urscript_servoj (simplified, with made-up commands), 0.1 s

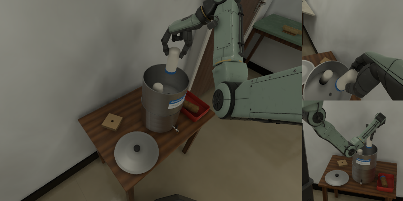R joints 14 31 93 36 -105 -52, 669 -22 1066, 0 1 -100, 60 80 1, 40, tips 20 27 148, 31 86 150, 8 86 150, -14 51 67. Torso joints 744. Base. Camera 101 247 1434, 64 -21 -74, -23 -97 7
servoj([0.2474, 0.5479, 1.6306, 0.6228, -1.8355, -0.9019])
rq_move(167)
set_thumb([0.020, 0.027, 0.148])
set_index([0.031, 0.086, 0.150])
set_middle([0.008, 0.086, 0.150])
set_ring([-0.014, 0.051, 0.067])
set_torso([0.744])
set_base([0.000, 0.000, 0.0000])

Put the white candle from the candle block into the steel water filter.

servoj([0.2740, 0.5802, 1.4942, 0.6587, -1.8517, -1.0986])
rq_move(200)
set_thumb([0.023, 0.063, 0.136])
set_index([0.028, 0.066, 0.145])
set_middle([0.008, 0.067, 0.143])
set_ring([-0.014, 0.051, 0.068])
